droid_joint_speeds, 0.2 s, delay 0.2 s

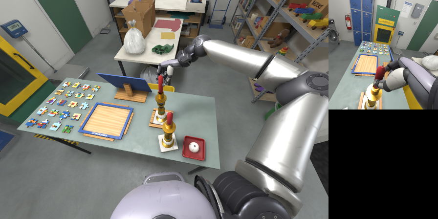R joints 119 45 63 90 -28 -54 -12, 492 -27 333, -43 39 -82, 67 74 0, 9, tips 13 23 104, 13 52 106, 5 37 55, -8 35 49. Torso joints 820. Base. Head -5 57. Camera 122 -8 680, 55 -5 -84, -9 -100 0

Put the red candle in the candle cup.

[0.03, -0.02, -0.02, 0.02, -0.04, 0.02, 0.02, 1.00, 0.000, 0.000, 0.000, 0.000, 0.000, 0.000, 0.000, 0.000, 0.000, 0.000, 0.000, 0.000, 0.000, 0.000, 0.000, 0.00, 0.00, 0.00]
